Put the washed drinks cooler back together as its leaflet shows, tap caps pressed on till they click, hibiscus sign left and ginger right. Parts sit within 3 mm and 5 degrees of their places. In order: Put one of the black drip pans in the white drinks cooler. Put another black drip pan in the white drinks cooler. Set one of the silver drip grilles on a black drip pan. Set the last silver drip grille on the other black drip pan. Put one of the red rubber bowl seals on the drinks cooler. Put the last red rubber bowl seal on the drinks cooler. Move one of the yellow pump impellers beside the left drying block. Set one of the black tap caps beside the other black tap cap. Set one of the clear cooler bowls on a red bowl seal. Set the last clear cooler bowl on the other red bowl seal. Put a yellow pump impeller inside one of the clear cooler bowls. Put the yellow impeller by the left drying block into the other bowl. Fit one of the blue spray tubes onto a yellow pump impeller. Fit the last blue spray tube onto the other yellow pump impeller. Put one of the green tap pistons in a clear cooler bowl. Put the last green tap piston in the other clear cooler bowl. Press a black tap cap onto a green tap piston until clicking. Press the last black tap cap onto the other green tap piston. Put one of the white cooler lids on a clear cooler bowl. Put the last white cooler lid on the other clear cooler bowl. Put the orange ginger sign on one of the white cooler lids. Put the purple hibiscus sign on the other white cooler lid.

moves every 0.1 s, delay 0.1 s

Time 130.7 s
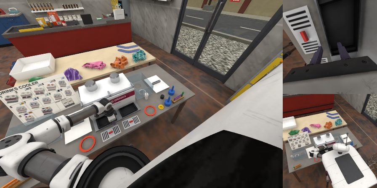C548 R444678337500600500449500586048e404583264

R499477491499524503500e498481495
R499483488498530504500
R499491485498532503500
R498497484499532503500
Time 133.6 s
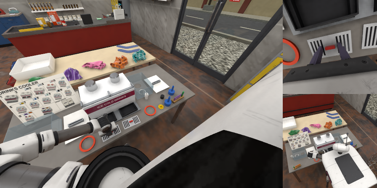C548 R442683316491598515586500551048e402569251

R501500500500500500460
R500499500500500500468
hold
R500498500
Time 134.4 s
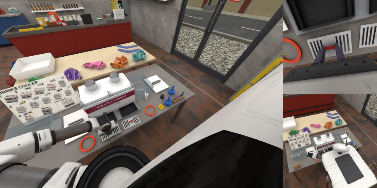C548 R442677317491598515586500551031e403564250

R485473529
R480483538500499500500e504491518
R478494542e502503522
R479501539e501509521
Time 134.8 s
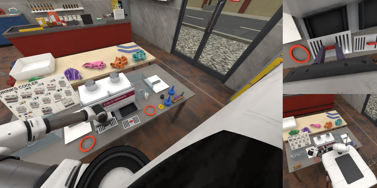C548 R435666330491599514585500552031e405556257

R485509528
R491513515
R496510505
hold
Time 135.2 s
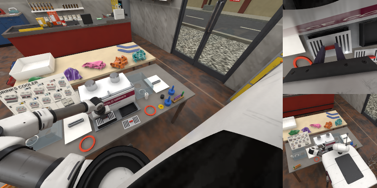C548 R430669339491599514585500552031e405560262

hold
hold
R499505501
R498509502
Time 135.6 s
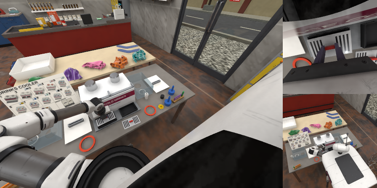C548 R429670340491599515585500552031e405560262

R499510502
R500509501
R500508500
R500507500
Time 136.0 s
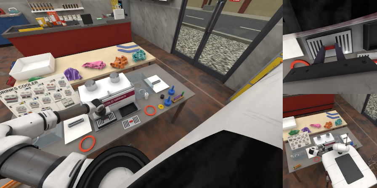C548 R429675340491599514585500552031e404563264

R500504500
hold
hold
R500500500500500501517
hold
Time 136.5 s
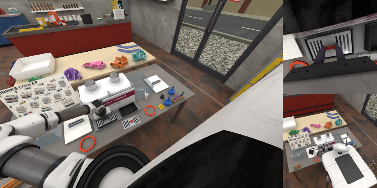C548 R429676340491599515585500552031e404565264

hold
hold
R500499500
R501489499
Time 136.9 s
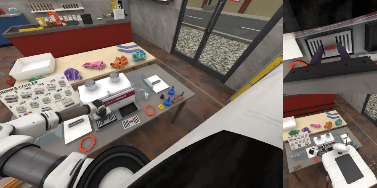C548 R429676340490598515585501552048e404565264

R503479499
R510476500
R522481500500501499500
R538491499500502500500
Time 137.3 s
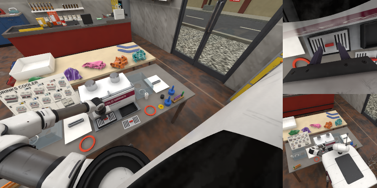C548 R431669340490598515585501552048e405560263

R552501498500503500500
R562508499500504500500
R565511499500504499500
R565512498500504500500
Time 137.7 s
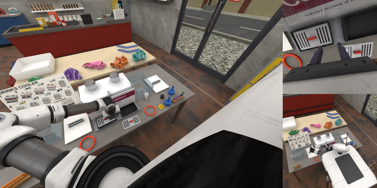C548 R450668340491598515587500549048e407560272

R560512498500503500500
R549510498500502500500
R535507499
R519503500500501499500
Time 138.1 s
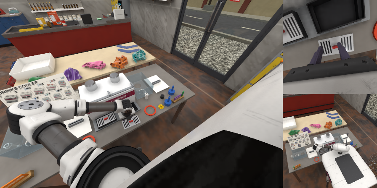C548 R475673339491598516589501545048e413569289

hold
R500500500
hold
R500501499
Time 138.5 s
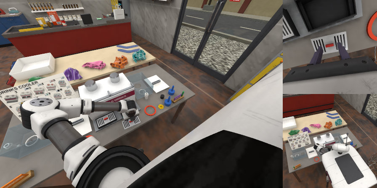C548 R480674339492598516590500544048e415571292

R499508498
R499517497
R499521498
R500519499e500516502
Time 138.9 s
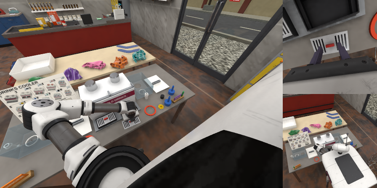C548 R480677338492598516590500544048e415573292

R500511500e501511500
Re500504500
hold
hold
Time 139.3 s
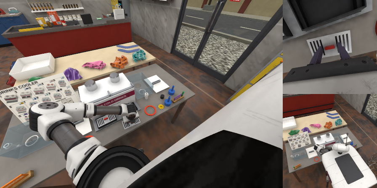C548 R480682338492598516590500544048e415578293

hold
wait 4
R500500501500500500460
R500500501500500500460
R500500500500500500460
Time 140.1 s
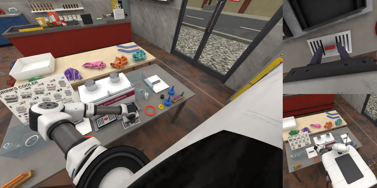C548 R480682338492598516590500544048e415577293

hold
hold
R500500500500500500465
hold
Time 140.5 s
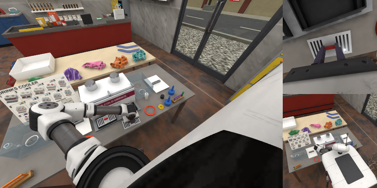C548 R480682338492598516590500544031e415577293

hold
R499493501
R499481502
R498471507500499500500
R496466514500497500500
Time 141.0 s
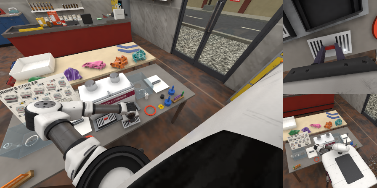C548 R479677339492598516590500544031e414575292

R492469527500496500500e503483501
R488478540500496500500
R486489547500496500500
R486497548500496500500
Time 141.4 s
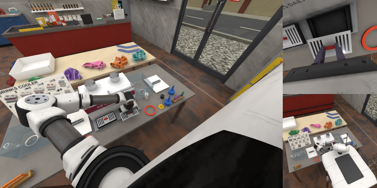C548 R475666352492599515587500549031e415567293

R489505538
R493512524501499500500
R497513511
hold
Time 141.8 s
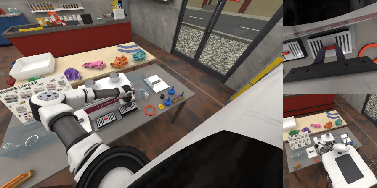C548 R471669365491599515586500552031e419569298

hold
hold
hold
R499505499500499501500
R499509499
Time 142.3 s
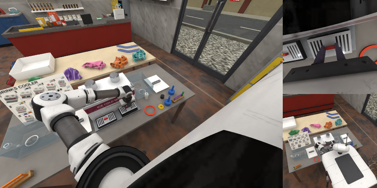C548 R471670365491598515586500552031e419571299

R500510499
R500508500
R500508500
R500507500
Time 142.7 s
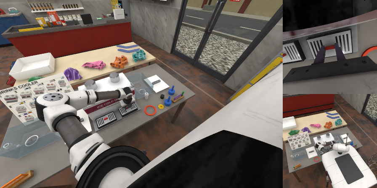C548 R471673365490598515585501553031e420573300

R500504500
R500501500
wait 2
R500501500500500500540
R500500500500500500540
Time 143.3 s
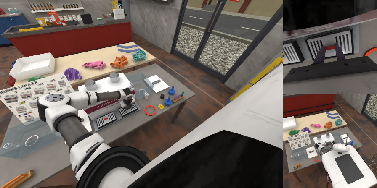C548 R471675365490598515585500553031e420574300

R500500500500500500540
R500500500500500500540
R500500500500500500540
R500500500500500500540
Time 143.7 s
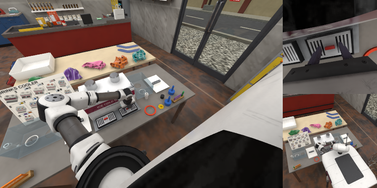C548 R471675365491598515585500553071e420574300

R500500500500500500539
hold
hold
hold
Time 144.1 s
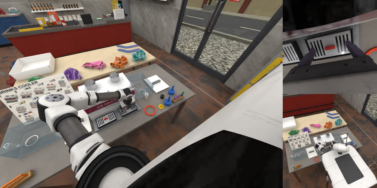C548 R471675365491598515585500553110e420574300

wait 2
R500494500
R501484500
R506477500499499500500
R515478500499498499500
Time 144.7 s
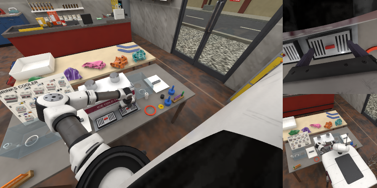C548 R471671365491598515585500553110e419571299

R529486501498496499500
R543497502496494498500
R556505502495491496500
R563511502494489495500
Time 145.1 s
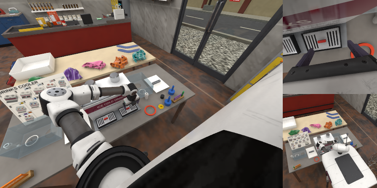C548 R482666366492599511582500557110e424570305

R566513502494490495500
R564513502495491496500
R554511501497492496500
R541509501498495497500
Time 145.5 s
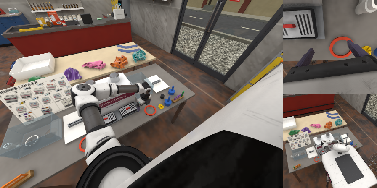C548 R509671366497600502573501568110e439579319

R526505501499497498500
R512502501
hold
hold
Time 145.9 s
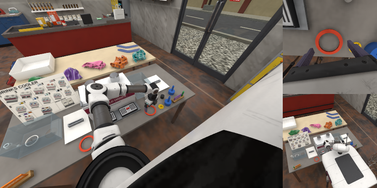C548 R521674367499600500569501572110e447582324

R494510504
R488519508
R486523510
R489519508
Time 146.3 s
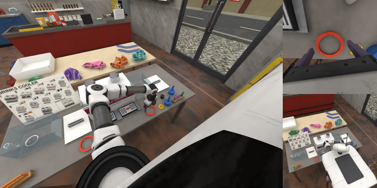C548 R518678368500600500569500572110e447585324

R496514502
R502507497
R507503493e502506500
R510501490500501500500
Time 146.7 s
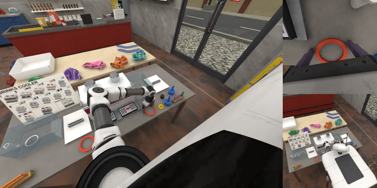C548 R516684369500600500569500572110e447588323

R510501490
R508500492
R504500496
hold
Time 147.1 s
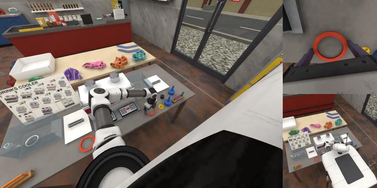C548 R520685366500600500570500572110e448590324

R500500500
hold
R500500500500500500460
R500500500500500500460
R500500500500500500460
R500500500500500500490
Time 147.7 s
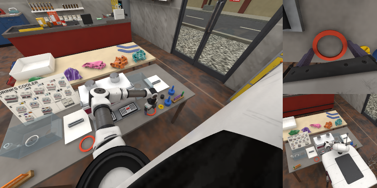C548 R520685365500600500570500572107e448590324

R500498500500500500490
R500487500500500500490
R499474500
R498458501
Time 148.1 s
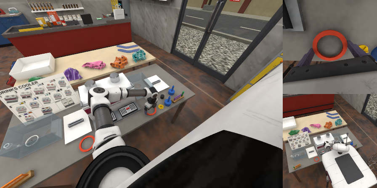C548 R520680365500600500570500572106e447587324

R496446503
R491438505
R487436507
R481437511
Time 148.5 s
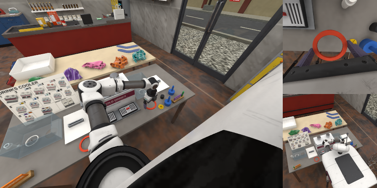C548 R517658367500600500570500572106e444576322

R476440515
R468445520
R463449523
R458454526
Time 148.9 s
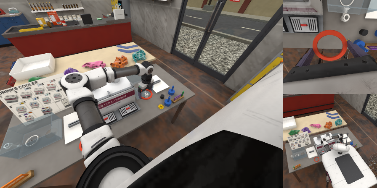C548 R506634374500600500570500572106e438563317

R455458528500499501500
R453462530
R451465531
R448469533
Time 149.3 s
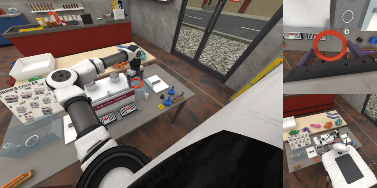C548 R487617386500600499569500572106e434556312

R446473534
R445479535
R445484535
R446492534501500501500
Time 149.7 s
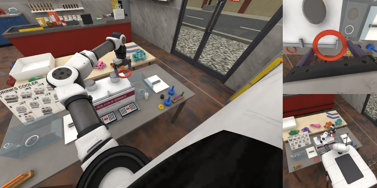C548 R464606399501600499569500572106e436554313

R450499532
R460512525
R472522518
R484529511
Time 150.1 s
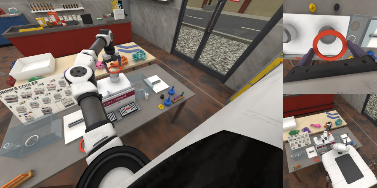C548 R444609411501600499569500572106e445559321

R492528506
R498518503
R500507501
hold
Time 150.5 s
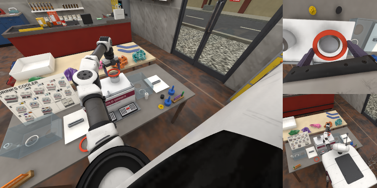C548 R442617413500600500569500572106e446563322

hold
R500504499
R500508498
R500511497
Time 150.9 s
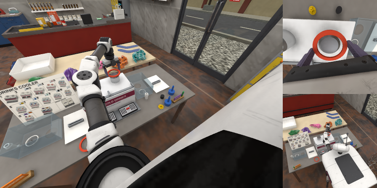C548 R442618412500600500569500572106e445564322

R500511497500500499500
R500509498
R500509500
R500515500
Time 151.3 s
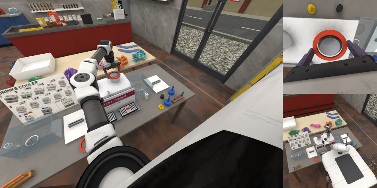C548 R442622411501600500569500572106e443565321

R500523500
R500527500
R500525501
R500519500
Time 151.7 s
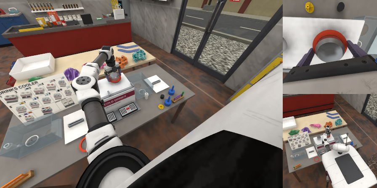C548 R442632411500600500569500572106e442569321

R500511500
R500505500
hold
hold
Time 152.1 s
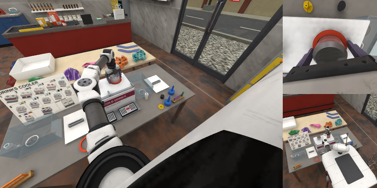C548 R442636412500600500569500572106e442572321

R500502500500500500514
hold
hold
hold
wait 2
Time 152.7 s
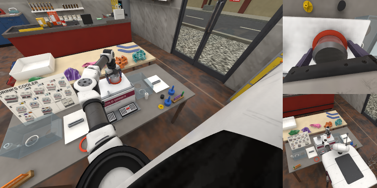C548 R442636411500600499569500572110e442572321

R503499497
R508496492
R509488491
R505476494
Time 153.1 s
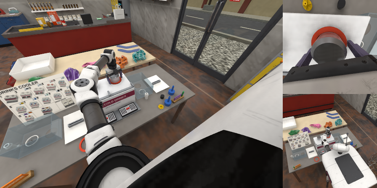C548 R445634409500600500569500572110e439571319

R502465498
R501457499
R499459495
R495468487
